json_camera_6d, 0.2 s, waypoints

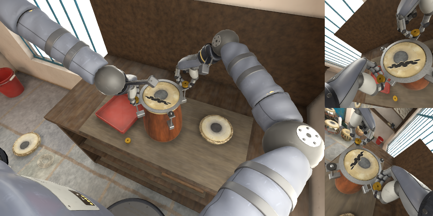R 90 -96 685, 5 60 80, -86 -39 34, 19, tips 14 30 124, 24 64 125, 6 63 125, -10 43 56, -22 42 51. L -102 -34 649, 5 60 80, -1 80 -60, 19, tips 15 -28 124, 24 -63 125, 6 -62 125, -10 -43 56, -22 -42 51. Base. Camera 789, -4 -60 -80
{"right": {"position": [0.090, -0.096, 0.685], "rotation": [-0.512, 0.701, -0.497, -0.858, -0.385, 0.340], "gripper": 0.019, "thumb": [0.014, 0.030, 0.124], "index": [0.024, 0.064, 0.125], "middle": [0.006, 0.063, 0.125], "ring": [-0.010, 0.043, 0.056], "little": [-0.022, 0.042, 0.051]}, "left": {"position": [-0.102, -0.034, 0.649], "rotation": [0.999, -0.017, -0.046, -0.014, 0.799, -0.602], "gripper": 0.019, "thumb": [0.015, -0.028, 0.124], "index": [0.024, -0.063, 0.125], "middle": [0.006, -0.062, 0.125], "ring": [-0.010, -0.043, 0.056], "little": [-0.022, -0.042, 0.051]}, "base": [0.000, 0.000, 0.000]}

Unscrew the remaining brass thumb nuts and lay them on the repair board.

{"right": {"position": [0.089, -0.096, 0.685], "rotation": [-0.101, 0.799, -0.592, -0.994, -0.053, 0.099], "gripper": 0.004, "thumb": [0.015, 0.040, 0.122], "index": [0.022, 0.056, 0.123], "middle": [0.006, 0.058, 0.123], "ring": [-0.010, 0.043, 0.056], "little": [-0.021, 0.041, 0.052]}, "left": {"position": [-0.101, -0.035, 0.648], "rotation": [0.912, -0.349, 0.218, 0.409, 0.718, -0.563], "gripper": 0.004, "thumb": [0.018, -0.045, 0.119], "index": [0.023, -0.055, 0.123], "middle": [0.005, -0.054, 0.122], "ring": [-0.011, -0.043, 0.056], "little": [-0.022, -0.042, 0.051]}, "base": [0.000, 0.000, 0.000]}
